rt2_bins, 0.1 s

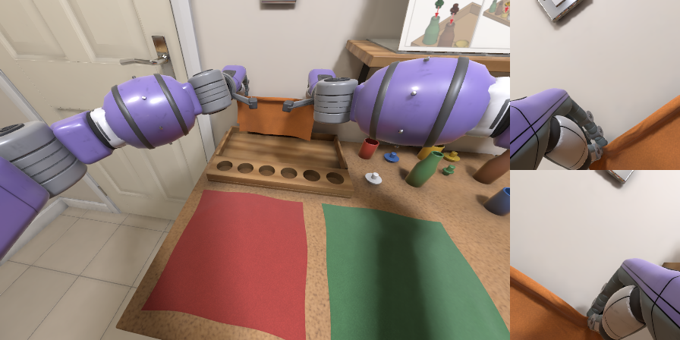R 764 -75 161, 67 -2 -74, 74 -2 67, 0, tips 14 47 122, 18 56 126, 4 54 124, -12 50 122. L 771 129 161, 66 -2 -75, -75 2 -66, 0, tips 15 -48 121, 24 -54 125, 5 -56 124, -12 -51 122. Base. Head 8 42. Camera 214 12 361, 74 10 -67, 14 -99 0

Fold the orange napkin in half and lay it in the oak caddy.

0 128 128 128 128 128 128 255 128 128 128 128 128 128 128 128 128 128 128 128 128 128 128 128 128 128 255 128 128 128 128 128 128 128 128 128 128 128 128 128 128 128 128 128
